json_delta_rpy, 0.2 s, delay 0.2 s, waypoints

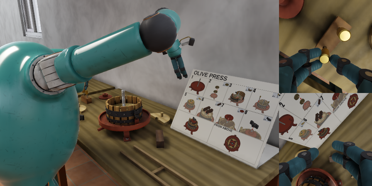R 500 -299 1122, 40 -4 -92, -68 -69 -26, 22, tips 0 -20 145, 12 19 147, -12 18 146. L 434 545 893, 4 3 -100, -84 -54 -5, 13, tips 0 16 145, 12 -15 146, -12 -13 147. Base. Camera -212 -948 1338, 58 76 -30, 79 -61 -3

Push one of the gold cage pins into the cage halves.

{"right": {"position": {"x": 0.4, "y": -0.3, "z": 0.2}, "grip": 0.18, "thumb": {"thumb_x": 0.0, "thumb_y": -0.5, "thumb_z": 0.3}, "index": {"index_x": 0.0, "index_y": 0.1, "index_z": 0.0}, "middle": {"middle_x": 0.0, "middle_y": 0.1, "middle_z": 0.0}}, "left": {"position": {"x": -0.3, "y": -0.1, "z": -0.3}, "grip": 0.00, "thumb": {"thumb_x": 0.0, "thumb_y": -7.3, "thumb_z": -2.1}, "index": {"index_x": 0.0, "index_y": 6.5, "index_z": -1.6}, "middle": {"middle_x": 0.0, "middle_y": 6.4, "middle_z": -1.6}}, "base": {"forward": 0.1, "left": 0.2, "turn_left": 0.0}}
